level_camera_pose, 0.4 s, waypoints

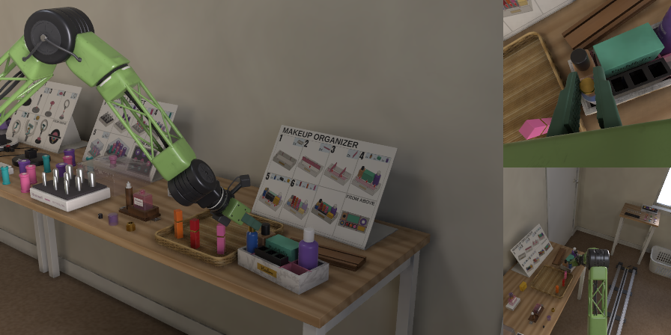R 14 636 1482, 64 64 42, 55 0 -84, 17. Base. Camera 745, 0 31 95, 100 0 0
R503659620564564542555500416017 B500500500

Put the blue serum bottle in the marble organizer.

R503664620564564542555500416001
